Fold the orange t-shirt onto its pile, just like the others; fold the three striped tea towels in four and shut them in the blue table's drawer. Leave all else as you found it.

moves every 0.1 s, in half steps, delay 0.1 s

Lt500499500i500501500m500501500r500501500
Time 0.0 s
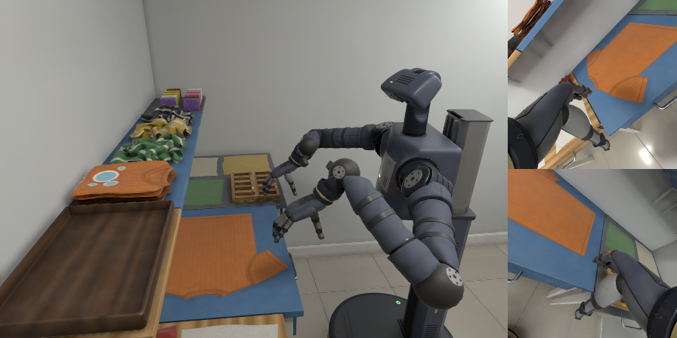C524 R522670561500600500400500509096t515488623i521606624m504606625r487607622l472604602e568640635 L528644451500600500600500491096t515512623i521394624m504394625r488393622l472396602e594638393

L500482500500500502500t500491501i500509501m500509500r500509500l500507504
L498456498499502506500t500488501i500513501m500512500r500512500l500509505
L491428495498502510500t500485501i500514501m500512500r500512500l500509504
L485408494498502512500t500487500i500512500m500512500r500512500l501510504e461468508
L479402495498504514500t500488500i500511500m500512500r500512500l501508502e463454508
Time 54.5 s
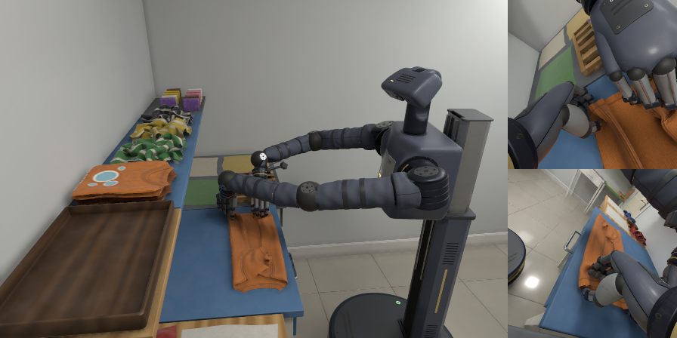C524 R506690556501599488500488401024t515530623i521568625m504570625r487568622l473570609e566641632 L473690553500600495517495402025t515471623i521431625m504430625r487431621l472430609e540636490

Rt500502500i500498500m500497500r500496500l500496500 Lt500498500i500503500r500504500l500504500
R500502500t499495503r500496500l500496500 L500504498t499504502i500500501m500501500r500504500l500504500
R500504500t499493503i500502501l500497500 L500506498t499506503i500499501
R500504500t500494502m500499501r500497500l500497500 Lt499506503r500502500l500503500
R500504500t500496501 Lm500501501r500502500
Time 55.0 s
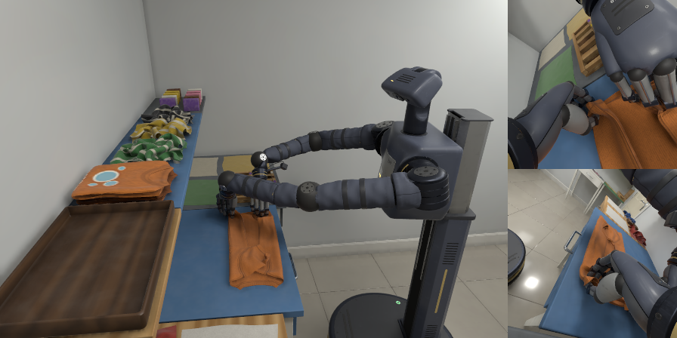C524 R506690556501599487500487401011t515537622i521562624m504565624r488562622l472565609e566642632 L473690554500600495517495402011t516463622i521438624m504435624r487437621l472435609e540636490

Rt500496501r500498500l500498500 Li500498501r500502500l500502500
R500506500t500496501 Lt500504501r500502500l500502500
Ri500502501 Lt500504501i500499500m500501500
Rt500495501m500501500r500502500l500502500 Lt500505501m501500500r500499500l500499500
Rt500494502i500503501m500502501r500505500l500505500 L498508498t500507501i500497500m500498500r500495500l500495500
Rt500493502i500503501m500503501r500507500l500507500 Lt500508501r500493500l500493500
Rt500493502 Lt500508501i500497501l500494500
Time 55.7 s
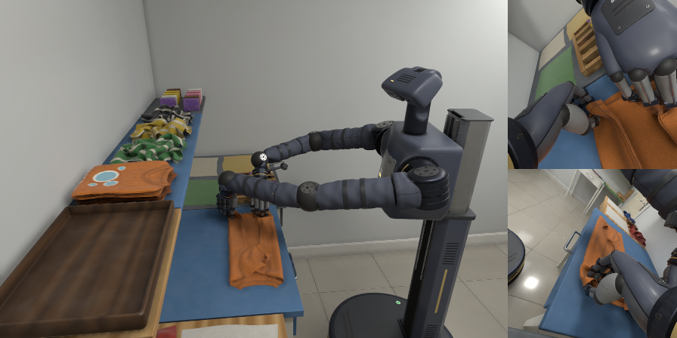C524 R507690556501599487499487401015t515534623i521564625m504565625r488562622l472564609e566642632 L473690554500600495517495402015t515466623i521436625m504435625r487438621l472436609e540636490

Rt500491501i500503500 Lt500507501m500499500
Rt499491501 Lt500506501i500497501
R498508502t499490501 Lt501506502
Rt500494501r500496500l500497500 Lt501500501i500500501m500502500r500502500l500503500
Rt500504499i500496499m500498499r500494500l500494500 Lt501493499i500503500r500506500l500506500
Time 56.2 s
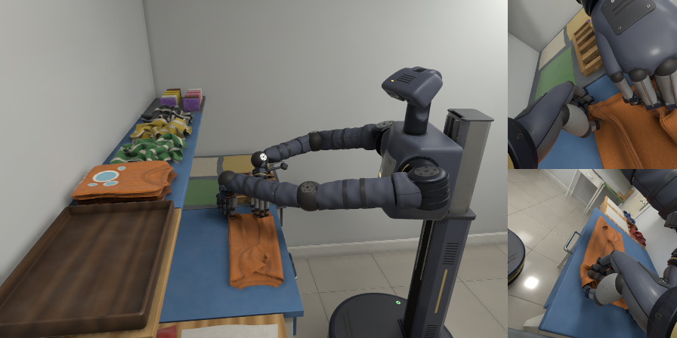C524 R507690556501599487500487401021t515530623i521567625m504567625r487567622l472569609e566641632 L473690554500600495517495402024t515473624i521435625m504434625r487433621l472431609e540636490

Rt501514497i500492498m500496499l500495500 L498508498t502484496i500509498m500504499r500507500l500507500
R498506502t502522493i500488497m500493498 Lt502480494i500511496m500505498
Rt502522491i499488496m501494498 Lt502484494i500509497m500505498r500503500l501503500
R500506500t502517492i499489496m501494498r500498500l500498500 Lt501486495i499508498m500505499r500502500
Rt502513494i499490497 L500506500t501488496
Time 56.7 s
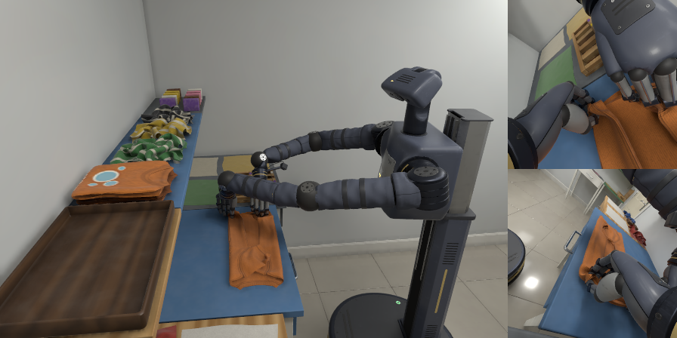C524 R506690556501599487500487401002t516544620i521560623m504562624r488561622l472564609e566642632 L473690553500600495517495402005t516460621i521441624m504438624r487440621l472438610e540636490

Rt502512495r500498500l500498500 Lt501489496m500504499r500502500l500502500
Rt502510497i500491498m500496500r500498500l500498500 L500508498t501491497m500504499r500503500l500503500
Rt501508497i500492498r500498500l500498500 Lt500494499i500506499m500503500
R500508502t501505499i500494499m500497500r500498500l500498500 Lt500498500i501504499m500502500
Rt500502500i500495499r500498500l500498500 Lt500499501i501503500r500501500l500502500
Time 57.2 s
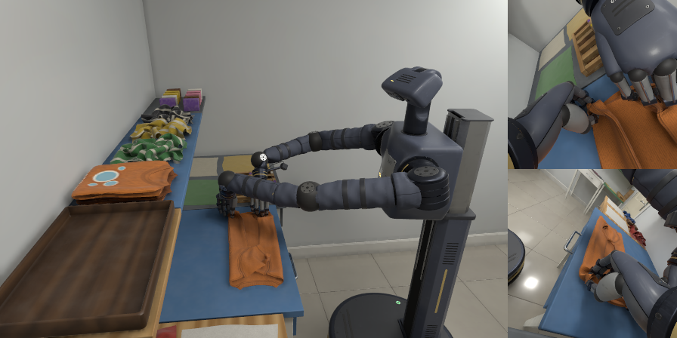C524 R506690556501599487500487401001t516544621i521560624m504560624r488558622l472560609e566642632 L473690554500600495517495402004t516460622i520442625m504440625r487444621l473442610e540636490

Rt501503499r500498500 L500510498t500498499i500504499r500502500
Rt501508497i500493498m500496499r500498500l500498500 Lt500494498i500505498m500503499
R498508502t502512495i500491497m500495499 Lt501491497i499507498m500505499l500501500
Rt503520491i499486495m500493498 Lt502482493i499512496m501507498
Rt503521489m500493497 Lt503475488i499516494m501509496
Rt503522489i499485494m500493497r500499500 L498510498t503475488i499517493r500501500l500501500
Ri500484494m500492497r500498500l501499500 Lt503475488m500509496
hold
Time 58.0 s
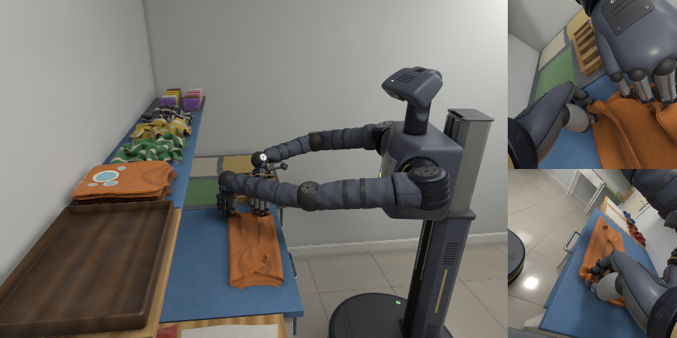C524 R507690556501599487500487401000t515544621i520559625m504558624r487556622l472557609e566642632 L473690554500600495517495402002t516459622i520442625m504442625r487446621l473444610e540636490

Rt503522489l500499500 Lr500501500l500501500
Lt503475487i501518493
Rt503523489i499484494m501492497r500499500l500499500
R500506500502500500500 L498508498m501509496
R500490500504500499500 L500492498500500500500
R500472498508500499500t503523488i498483493m500491496r500498500l500499500 L501474496502500500500t502474487r500501500l500501500
R501454492510500500500 L501454492506500501500
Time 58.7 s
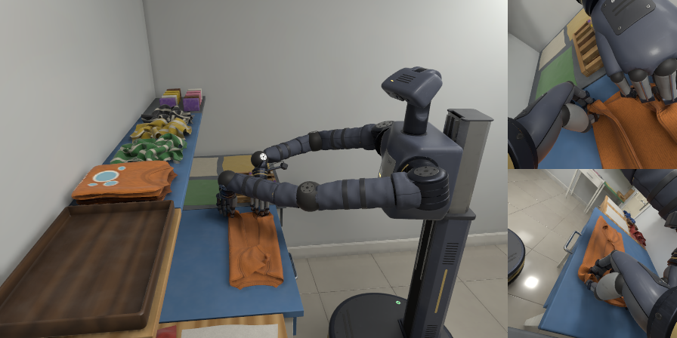C524 R506689556501599488499488401000t516544622i522559625m505558625r487554622l473555609e566641632 L473689553500600495517495402002t517459622i522442625m504442625r487448621l472446610e540636489

R504444485510500502500 L502442488506500501500m500509496
R503442481509498503500i499482493 L503442481508500501500i498519492e491482453
R503448477508498501500 L504446475510500500500
R503452465508500499500 L503452465510500500500m501510496
R505454455506500501500t503524488e478464475 L505454455512500500500
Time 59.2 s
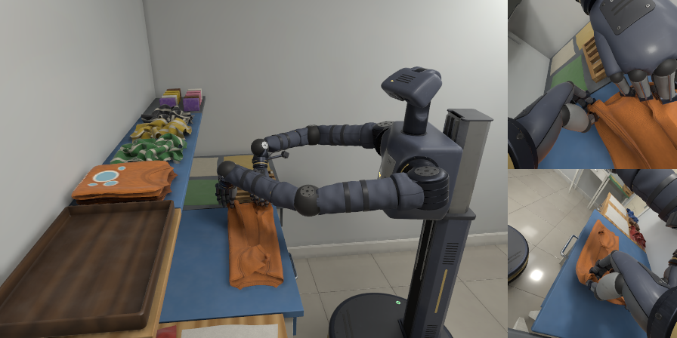C524 R507676553500600496500496400000t516544622i521559625m504558625r487553622l472554609e562633629 L474677550499600501517501402001t517459622i523442626m503442625r487449621l472447610e538633477

R508456446506500501500 L508458446512500500500t502474487
R507462442506500501500 L507462442512500500500
R507470442506500501500m501491497 L505470443512500500500
R506476444506500501500 L505476441512500500500r500501500
R505480443504498499500l500499500 L507482440512500500500
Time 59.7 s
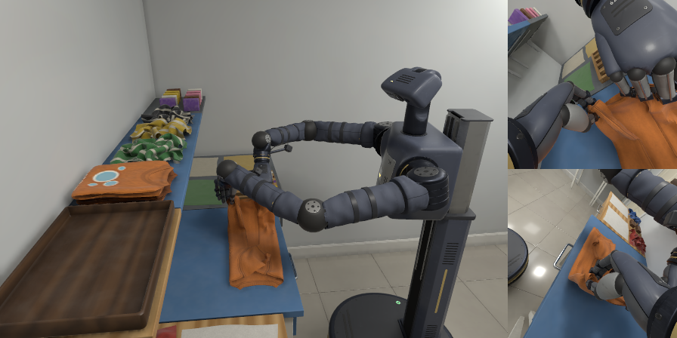C524 R508665540500600502500502400000t516544622i520559625m504558625r487552622l472554609e556624620 L475665537498599512517513402001t517459622i524442626m504443625r487449621l472447610e539635458

R507486440504496499500t503525487i499481493m500491496r500499499 L509486440510500500500l500501500
R507488438e480482450 L509488438512500500500
R508490436502496502500m500491496e484480452 L506490436512500500500
R508492436504496501500m500491496l500499500 L506492436512500500500
R507492438504496501500t504526487i501481492r500499500 L506494436512500500500e523510452
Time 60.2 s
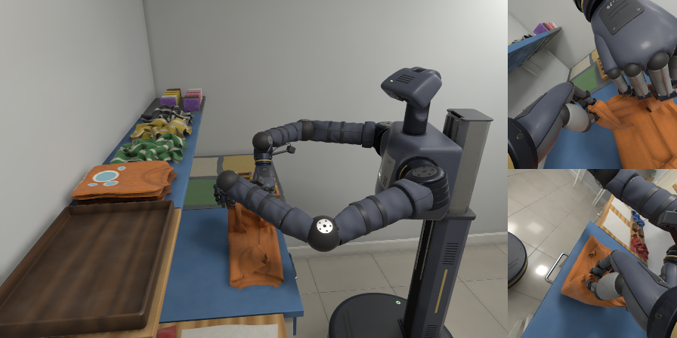C524 R510660521500600507503507400000t515543622i519558626m504557625r487551621l472554609e550620607 L477660519497597525518525405001t517458622i524442626m504442626r487449621l472447610e543639443

R507496438m501491496 L508498436512500500500e525508452
R507502440502498500500 L507500438510500500500
R507508440502498500500m501490496 L507506440510502500500
R507512442502498502500 L507512440510502500500
R507518442502498502500 L507520440508500501500
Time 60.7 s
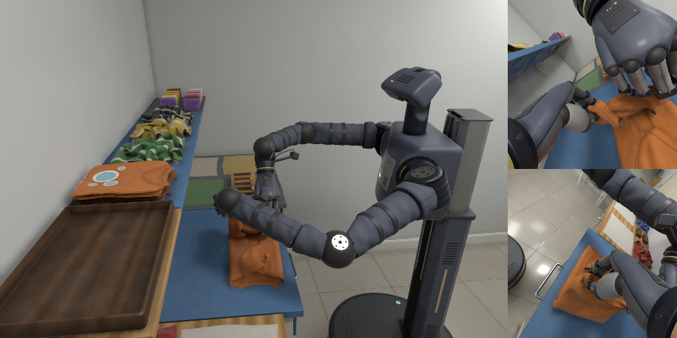C524 R511660504500600510506510401000t517543623i522558626m505557625r487551621l472553609e547618591 L478659502497593536517536408001t518458622i524441626m504442626r487449621l472448610e550643430

R507522442502498500500 L507522442508500501500
R508524446502498500500t502527486 L508524446508500501500
R507524454502498502500 L505524453508500501500
R505520465e503502465 L504522463
R502514473500498500500 L504516473504500499500
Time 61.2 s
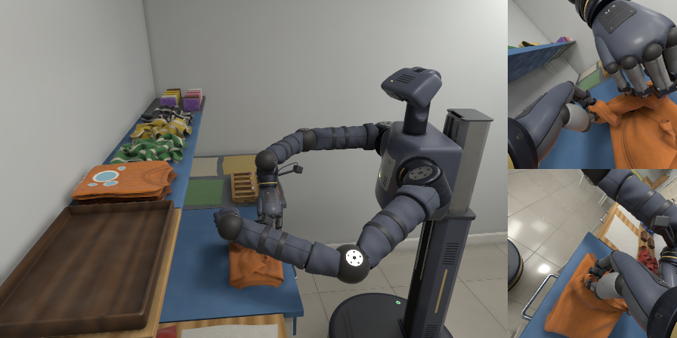C524 R513666489499599513508513401000t517543623i522558626m504556626r487551621l472553609e547620576 L480665486496590543517543411001t518458622i524441626m504442626r487449621l472448610e557648423

R502508486 L502508486
hold
hold
hold
hold
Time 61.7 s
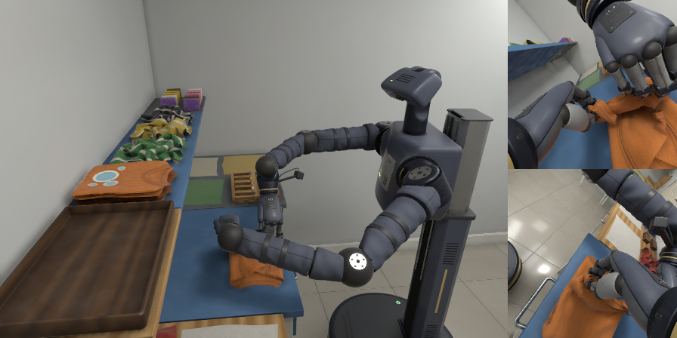C524 R513668485499599513509513401000t517543623i522558626m504556626r487551621l472553609e547621572 L480668483496589545517545412001t518458622i524441626m504442626r487449621l472448610e558649422

R500504490498500500500 L500506490502500500500
R499510480496500501500 L501512478
R499516470494500499500 L501516467504500501500
R499518466492500499500l500499500 L500520462506500501500
R501522465492500499500 L502524461506500501500
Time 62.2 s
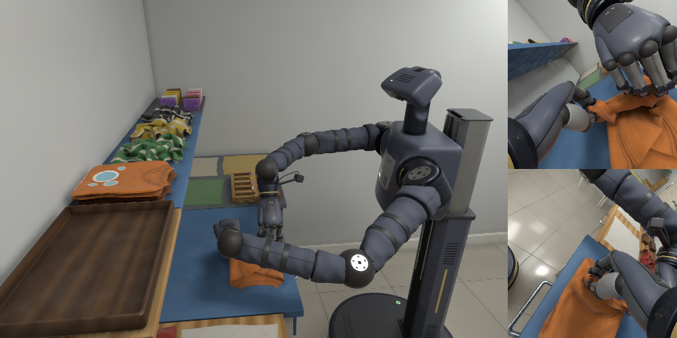C524 R513670481499600510509510401000t517543623i522558626m504556626r487551621l472553609e548623569 L480670478496588547517547413001t518458622i524441626m504442626r487449621l472448610e559650421

R501524467492500499500 L500526464506500501500
R501526467 L501528465506500501500
R499528470496500501500 L503530469506500499500
R500528472 L504528471506500499500
R500524476 L500526476506500501500
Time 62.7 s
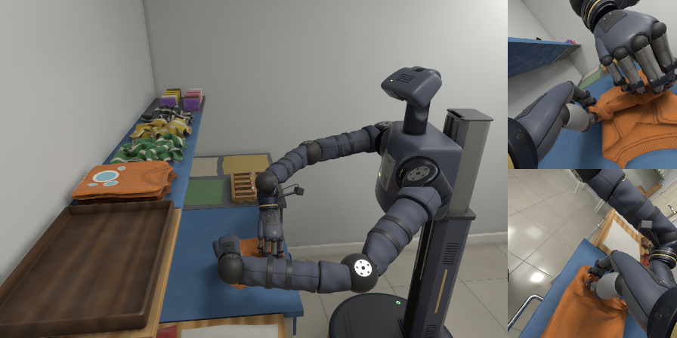C524 R513677472500600504509504400000t517543623i522558626m504556626r487551621l472552609e550628561 L481677468495585552517552416001t518457622i524441626m504442626r487449621l472448610e561652421

R501522482 L501524482
R500516488 L502518488502500500500
R501508494 L501508494i496520492
hold
hold
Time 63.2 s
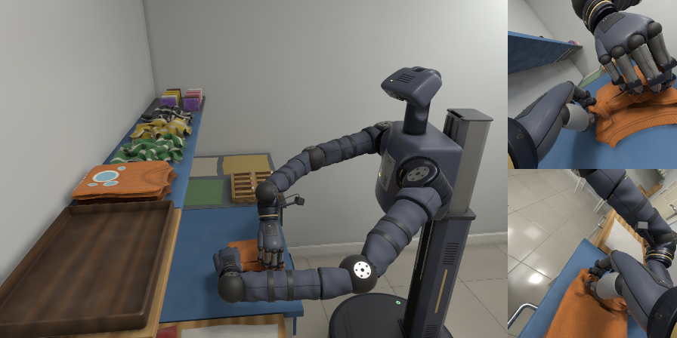C524 R513682467500600503509503400000t517543623i522558626m504556626r487551621l472552609e552631555 L481683464495583555517555418001t517457622i523441626m504442626r487449621l472448610e561654422

hold
hold
Rt502523489i498483493m500492496r500501500l500502500 Lt502478490i499518493m501509496r500499500l500499500
Rt500509496i498493497m500499498r500507501l500506500 Lt500492496i499509496m500502497r500493501l500494500
Rt499491501i498503499m500506499r500511500l500510500 Lt499508501i500498498m500495499r500487501l500490500
Rt498485502i498507500m500508500r500513500l500512500 Lt499514502i500494499m500493499r501490500l500490500
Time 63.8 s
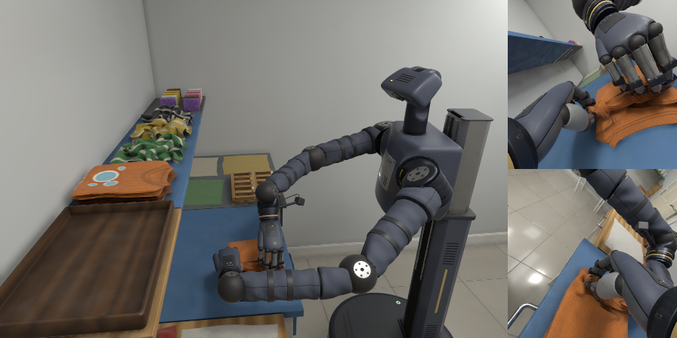C524 R513682467500600503509503400000t516543623i522558626m504558625r487555622l472556609e552631555 L481683464495583555517555418002t516458622i521441626m504441625r487445622l472444609e561654422

Rt499484502i499508500m500508500 Lt499515502i500492500m500493500r500492499
Ri500505500m500504500l500506500 Lt499509502i500495501m500496501l500494500
Rt500497500 Lt500503501m500499501r500497500
Lt500499500
R502502498496500499500t500501500 L501502496496500501500m500501500
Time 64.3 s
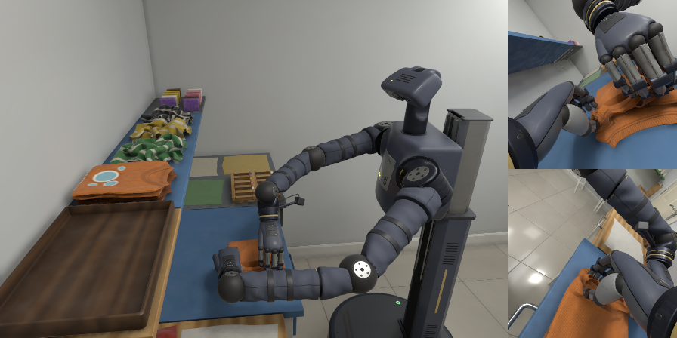C524 R513682467500600503509503400023t515527625i521566625m504566625r487566622l472567609e552631555 L481683464495583555517555418024t515473625i521434625m504434626r487435621l472433610e561654422

R501504492490500500500 L502504490490500500500e502488488
R502504486484500499500e498512510 L501504484484500499500
R503504481479500497500 L502504475475500498500
R503504477475500498500 L504502473473500498500
R502504473473500498500e504526510 L504500471473500496500
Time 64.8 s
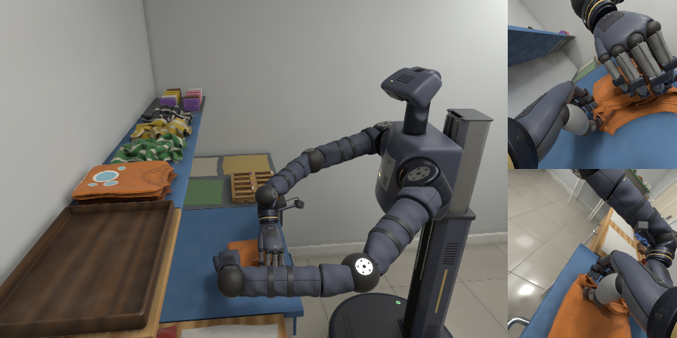C524 R514683463501599490509490401022t515528625i521566625m504566625r487566622l472567609e552634557 L481684459496591542517542411022t515472624i521434626m504434626r488434622l472432610e561651419

R502502473471500498500e501522508 L503498469473500496500
R502502475471500496500e505528505 L503498469475500498500
R503498481477502497500t500496500i500504500m500504500r500504500l500504500e503524508 L504496473478496499500t500504500i500497500m500496500r500496500l500496500
R503492491488504500500 L507492477480488501500
R502484500496506501500 L507482479482482503500i500497500
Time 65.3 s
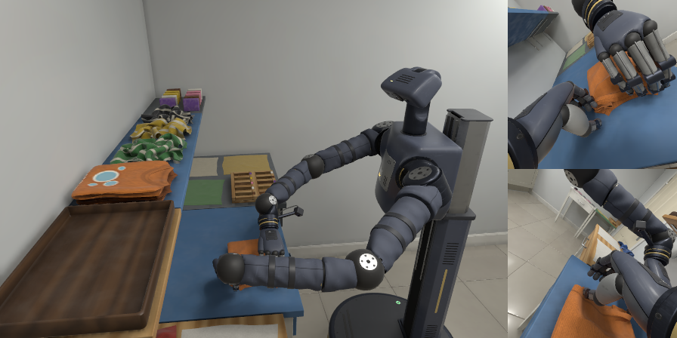C524 R514683456503595468508468406024t515527625i521567625m504566625r487567622l472568609e553641559 L482684451497598521519521404024t515472624i521434626m504434626r488433622l472432610e562645416

R502474502498508502500 L509472482482478503500
R503468504498506502500 L512464486484478502500
R501464506500506502500 L513462490486482502500
R499466508 L509464495488484502500
R501470508500504500500 L508470497490488504500
